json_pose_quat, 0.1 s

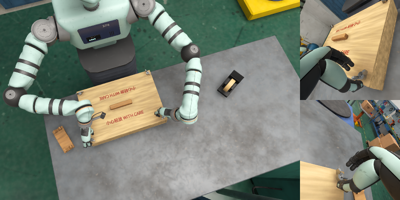R 523 -197 970, 2 1 -100, 88 -48 1, 36, tips 13 15 105, 18 63 105, 3 64 105. L 524 183 972, 1 -2 -100, 57 82 -1, 35, tips 13 -16 105, 17 -63 105, 3 -63 106. Base. Camera 766 16 2091, -29 11 -95, 31 95 1
{"right": {"position": [0.523, -0.197, 0.970], "rotation": [0.001, -0.859, -0.512, -0.013], "gripper": 0.036, "thumb": [0.013, 0.015, 0.105], "index": [0.018, 0.063, 0.105], "middle": [0.003, 0.064, 0.105]}, "left": {"position": [0.524, 0.183, 0.972], "rotation": [0.008, 0.300, 0.954, -0.008], "gripper": 0.035, "thumb": [0.013, -0.016, 0.105], "index": [0.017, -0.063, 0.105], "middle": [0.003, -0.063, 0.106]}, "base": [0.000, 0.000, 0.000]}

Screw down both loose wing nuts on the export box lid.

{"right": {"position": [0.522, -0.196, 0.971], "rotation": [0.002, -0.823, -0.567, -0.018], "thumb": [0.012, 0.015, 0.105], "index": [0.018, 0.064, 0.105]}, "left": {"position": [0.525, 0.184, 0.973], "rotation": [0.015, 0.223, 0.975, -0.014], "gripper": 0.036, "thumb": [0.013, -0.015, 0.105], "index": [0.017, -0.064, 0.105], "middle": [0.003, -0.064, 0.106]}}
